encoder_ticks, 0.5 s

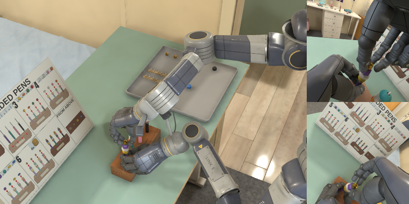R joints 5 80 -80 76 41 -92 80, 576 13 156, -1 0 -100, 97 -25 -1, 14, tips 15 31 124, 24 60 125, 6 60 125, -9 40 63, -22 39 57. L joints 9 31 -66 88 -32 -82 141, 577 15 86, 73 -37 -57, -45 -89 0, 6, tips 15 -37 124, 20 -56 125, 4 -58 126, -12 -52 122, -27 -53 109. Torso joints 627. Base. Camera 393 808 1111, 9 -71 -70, -99 -12 0
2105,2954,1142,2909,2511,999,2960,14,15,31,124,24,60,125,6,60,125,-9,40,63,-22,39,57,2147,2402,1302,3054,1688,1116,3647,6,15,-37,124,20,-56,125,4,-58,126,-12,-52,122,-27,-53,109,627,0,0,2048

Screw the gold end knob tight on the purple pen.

2276,2936,1162,2931,2817,1330,2195,15,15,32,124,23,62,125,6,62,125,-9,40,66,-21,39,59,2146,2402,1302,3052,1688,1118,3649,0,16,-47,121,20,-48,123,5,-51,123,-12,-52,122,-27,-53,109,628,0,0,2048
